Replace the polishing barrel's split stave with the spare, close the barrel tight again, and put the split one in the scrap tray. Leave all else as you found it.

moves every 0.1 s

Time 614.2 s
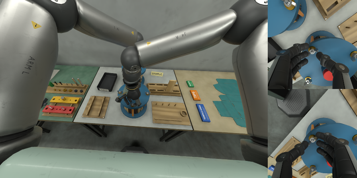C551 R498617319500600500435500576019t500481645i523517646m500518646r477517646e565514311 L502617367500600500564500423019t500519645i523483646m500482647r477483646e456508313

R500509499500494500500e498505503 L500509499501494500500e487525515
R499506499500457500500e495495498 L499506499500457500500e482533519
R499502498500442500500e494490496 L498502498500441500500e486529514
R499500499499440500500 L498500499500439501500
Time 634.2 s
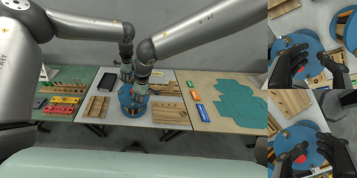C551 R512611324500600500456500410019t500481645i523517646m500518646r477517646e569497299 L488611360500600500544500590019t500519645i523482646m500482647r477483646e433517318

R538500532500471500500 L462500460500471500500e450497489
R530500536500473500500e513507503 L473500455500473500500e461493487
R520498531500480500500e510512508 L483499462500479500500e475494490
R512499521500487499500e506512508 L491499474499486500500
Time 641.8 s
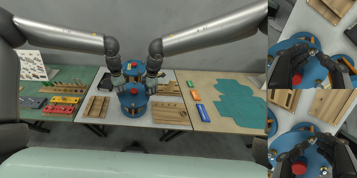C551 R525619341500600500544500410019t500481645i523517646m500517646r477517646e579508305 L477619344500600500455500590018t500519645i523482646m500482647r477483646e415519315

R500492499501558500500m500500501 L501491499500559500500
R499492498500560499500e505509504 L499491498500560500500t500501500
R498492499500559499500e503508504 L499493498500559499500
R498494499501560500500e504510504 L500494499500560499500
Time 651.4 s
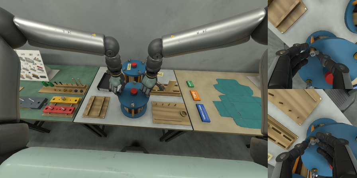C551 R524619342500600500426500433020t500481645i523517646m500518647r477517646e582513307 L477620344500600500574500567019t500520645i523482646m500482647r477483646e414519315

R501499499499440500500 L500500499500440500500e500506502
R501499498499440500500 L500500499500440500500
R501499498500440500500m500498500e490487495 L500499498500440500500t500499500
R501499498500440500500 L500499498500440500500e500508503
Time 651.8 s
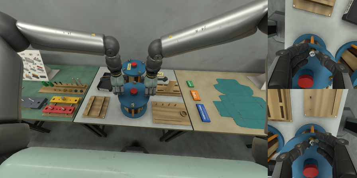C551 R524619341500600500506500400020t500481645i523517646m500518646r477517646e578507305 L477619344500600500493500600019t500519645i523482646m500482647r477483646e413522315

R502499499500441500500m500498500 L500499499500441500500e502503502
R502499499500448500500 L501499499500448500500e505495500
R501497499500489500500e508511505 L501497499500489500500
R500495499500534500500 L500495499500534500500
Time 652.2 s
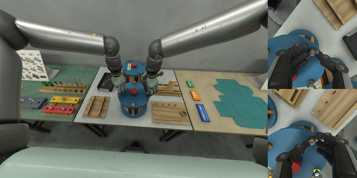C551 R525619341500600500554500416018t500481645i523517646m500517646r477517646e577505304 L477619345500600500446500584019t500519645i523482646m500482647r477483646e414521316

R501494500500556501500 L501493499500556500500
R500493499501555500500m500501500 L501492499500555500500
R499494498500535500500 L500495498500535500500t500501500
R499497498500513500500
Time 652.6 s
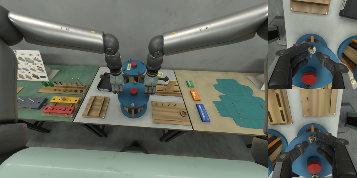C551 R525617342500600500493500400019t500481645i523517646m500517646r477517646e581511305 L477617344500600500507500600019t500519645i523482646m500482647r477483646e414517314

L499499498500502500500
hold
hold
R500497499500524500500 L500497499500524500500
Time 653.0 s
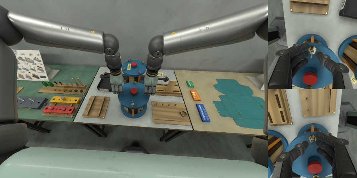C551 R525617341500600500492500400019t500481645i523517646m500517647r477517646e582511305 L476617344500600500507500600019t500520645i523482646m500482647r477483646e414517314

R500494499501549500500e503507502 L500494499500549500500
R500493499501558500500e504508503 L501493499500558500500
R500494499501560500500e504510504 L501494499500560500500
R500497499500559500500e503512505 L500497500501560499500
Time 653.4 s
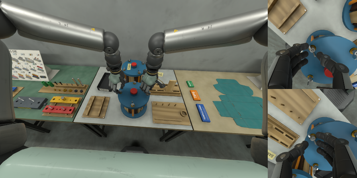C551 R524614342500600500417500444019t500481645i523517646m500518647r477517646e584514307 L476615345500600500583500556019t500520645i523482646m500482647r477483646e416511312

R500500499500559500500 L499499499500559499500
R500499500500560500500e501508503 L500499499500559500500e509488496
R500500499500559500500e498501501 L501499500501559500500
R500500499501558500500 L500501499500559500500e504498500
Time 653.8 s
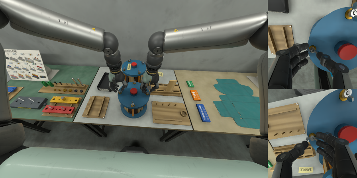C551 R524614342500600500404500528019t500481645i523517646m500518647r477517646e585517307 L476614345500600500596500472019t500520645i523482646m500482647r477483646e419506310

R500502499501560499500 L500502499500560500500
R500507499500561500500 L500507499500560500500
R500510499500552500500 L501510500500552500500
R501510499500510500500 L501510499500510500500
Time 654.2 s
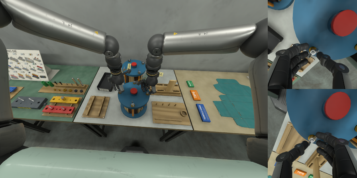C551 R524618342500600500450500587019t500481645i523517646m500518647r477517646e586523309 L476618345500600500550500414019t500520645i523482646m500482647r477483646e422505310

R500507499500466500500 L500507498500466500500e489522510
R499503498500444500500 L499503498500445500500e484525510
R499500499500440500500 L498500500500440500500t500499500
R500500500500440500500 L499500500500439500500
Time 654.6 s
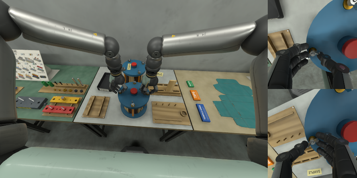C551 R525619342500600500403500525020t500480645i523517646m500518647r477517646e585521310 L477619345500600500597500476021t500521645i523482646m500482647r477483646e417513313

R501500499500441501500e495488497 L500500499500441500500
R501499499499440501500 L500499499500441501500t500498499
R500499499499441500500 L500499499500441501500t500498499
R500499498500440500500e492488497 L500500498500440501500t500497499e500506502
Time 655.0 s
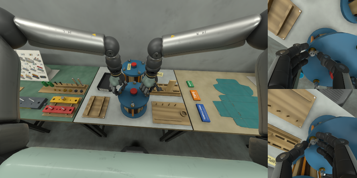C551 R524619342500600500419500441020t500481645i523517646m500518647r477517646e583517308 L476620344500600500581500559020t500520645i523482646m500482647r477483646e414519315

R500499498500441500500m500499500 L499499499500440500500
R501499498500439500500 L500499498500439500500e499507502
R501499498499441500500 L500500498500441501500
R501499498499441500500m500498500e491486495 L500499498500441501500
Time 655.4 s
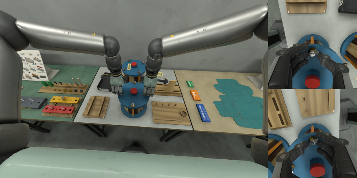C551 R524619341500600500484500401020t500481645i523517646m500518647r477517646e580511306 L477619344500600500516500599019t500519645i523482646m500482647r477483646e414521315

R502499499500441500500 L500499499500440500500e501501501
R502499499500441500500 L500499499500441500500t500498500
R501499499500448500500 L501498498500449500500e501504502
R500498499500488500500e507510504 L501498498500489500500
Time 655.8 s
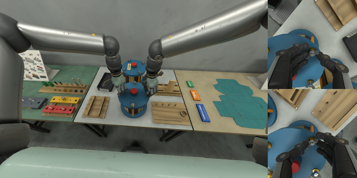C551 R525619341500600500563500422019t500481645i523517646m500517647r477517646e576505304 L477619344500600500437500577019t500519645i523482646m500482647r477483646e413523316

R500495499500534500500 L501496499500534500500
R501493499501556500500m500500499 L501493499500555500500
R500492499501559500500m500501500 L501491499500559500500t500500499e505485496
R499492498501559500500 L499491498500559500500t500501500
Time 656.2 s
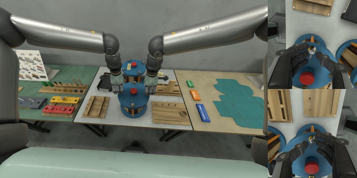C551 R524616341500600500492500400018t500481645i523517646m500517646r477517646e582511306 L476617344500600500508500600018t500518645i523482646m500482647r477483646e414518314

R499492499501560500500 L499492498500560500500
R500494499500560500500e503506502 L500494499500560499500
R500496499500559500500e501505502 L500495500500559499500
R499497500501559500500e502509504 L500497500501559500500
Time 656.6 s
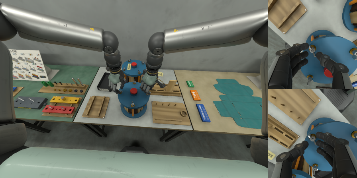C551 R524614342500600500417500444019t500481645i523517646m500517647r477517646e584514307 L476614345500600500582500557018t500519645i523482646m500482647r477483646e415513312

R500498499501560500500 L500499499501560500500
R501499499500560500500e501508503 L500499499500560500500
R500500499500560500500e497499500 L501499499500560500500
R500501499501560500500e496500501 L501500499500561500500
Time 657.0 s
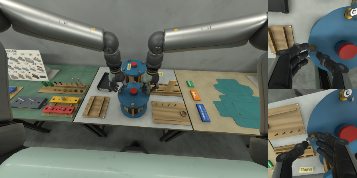C551 R524614342500600500404500529019t500481645i523517646m500517647r477517646e585517307 L476614345500600500596500471018t500519645i523482646m500482647r477483646e418508310

R500502499501559500500 L500503499500559500500
R500507499500559500500 L500507499500559499500
R501510499500552500500 L500510500500552499500
R500510500500510500500 L500509500500510500500
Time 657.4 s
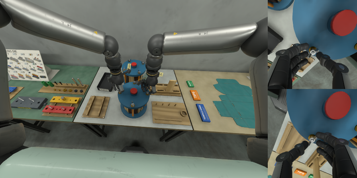C551 R525617342500600500448500586019t500481645i523517646m500517647r477517646e586523309 L476617345500600500552500414018t500519645i523482646m500482647r477483646e421505310

R500507499500466500500 L500506499500465500500e491521510
R499503498500445500500 L500503498500445500500e487525510
R499500499500440500500 L499501499500440500500
R500500500500440500500e494487497 L499500500500440501500
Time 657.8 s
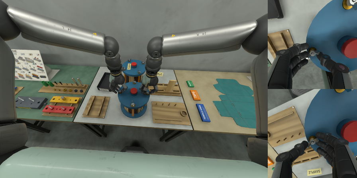C551 R524619342500600500406500535019t500481645i523517646m500517647r477517646e585521309 L477619345501600500594499465019t500520645i523482646m500482647r477483646e417513313

R501499499500441501500 L500500499500441501500
R501499499499440500500 L500500499500440501500
R500500499499441500500e492488497 L499500499500440500500
R500499499499441500500 L499499499500441500500e498507502
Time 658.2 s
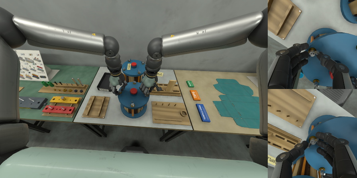C551 R524619342500600500419500441020t500481645i523517646m500518647r477517646e582515307 L476619344501600500580500560020t500520645i523482646m500482647r477483646e414519315

R500499498500440500500 L500499498500441501500
R501499498500441500500m500499499 L500499498500441501500e500507503
R502499498499440500500m500498499 L500500499500440500500
R501499498499439500500e490486495 L500499499500439500500
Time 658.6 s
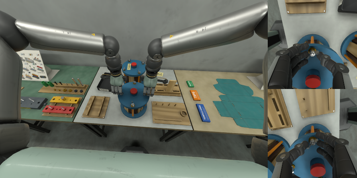C551 R524619341500600500495500400020t500481645i523517646m500518647r477517646e579510306 L476619344500600500505500600020t500520645i523482646m500482647r477483646e413522315

R501499499500440500500 L500499499500439500500t500498500e503501501
R502499499500441500500 L501499499500440501500t500498499
R502499499500449500500 L501499498500449501500e502503502
R501497499500489500500e507510505 L501498498500490500500
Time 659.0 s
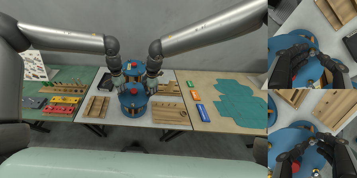C551 R525619341501600500564500424019t500481645i523517646m500518646r477517646e575504303 L477619344500600500435500576019t500519645i523482646m500482647r477483646e413523316

R500496499500529500500 L501496499500529500500
R501497499500531501500 L501496499500530500500
Rm500500501 L501498499500512500500t500500501
R500499498500502500500m500501500
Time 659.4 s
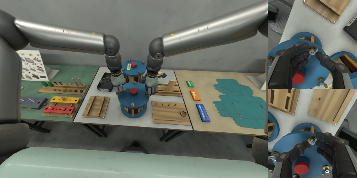C551 R525618341500600500537500407018t500481645i523517646m500517647r477517646e580509305 L477618344500600500463500593018t500518645i523482646m500482647r477483646e413521315

hold
R499499499500504500500 L499498499500504500500t500501500
R500496499500524500500 L500496499500525500500
R500493499501547500500 L500493499500547500500e504487496
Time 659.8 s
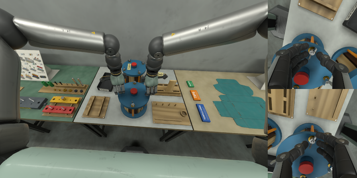C551 R525617341500600500513500401019t500481645i523517646m500518646r477517646e581510305 L477617344500600500487500599019t500519645i523482646m500482647r477483646e414520315

R500492499501557500500 L501491498500557499500e505485495
R500492498500559500500 L500491498500559500500e505485495
R500494499500560500500 L500494499500560500500e506486495
R500495500500561499500 L500496499500560500500e507487496
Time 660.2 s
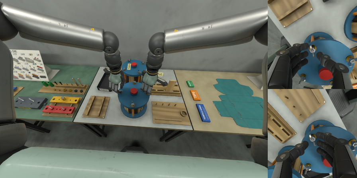C551 R525614342500600500432500427019t500481645i523517646m500518646r477517646e584513306 L476614345500600500568500574019t500519645i523482646m500482647r477483646e416513312

R500497499500560499500 L500497500500560500500e506489496
R499498499501560500500 L500498499500561499500
R500500499501559500500e499503502 L500499499500559499500
R500500499501559500500e498499501 L500499499501559500500
